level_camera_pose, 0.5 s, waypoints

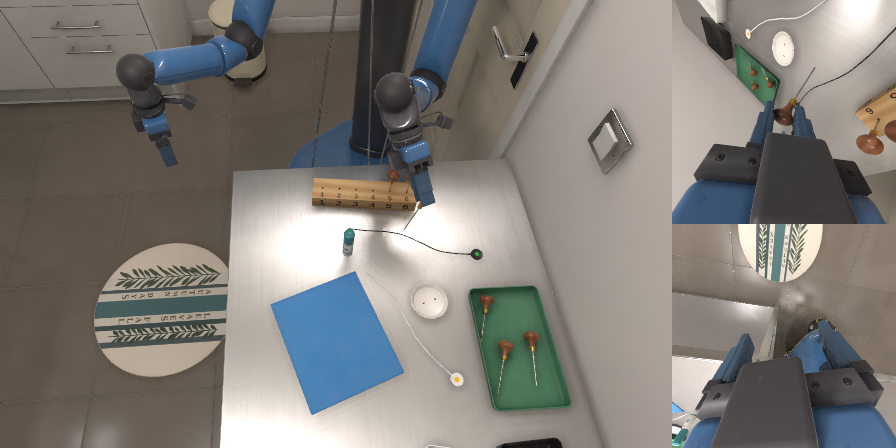R -403 870 707, -3 100 -5, -39 3 92, 94. L 204 776 505, 34 73 -59, -13 66 74, 29. Base. Camera 1757, 2 87 49, 100 -2 0
R399718427497600495461503592094 L551694376534573441487566574029 B500500500

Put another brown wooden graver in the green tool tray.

L567699358538574444437565543000
